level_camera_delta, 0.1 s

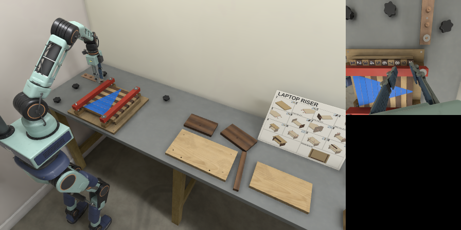R -481 861 1276, 0 100 -1, 24 1 97, 42. Base. Camera 991, 1 68 73, 100 -2 0

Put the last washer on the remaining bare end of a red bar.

R486504549501500500500
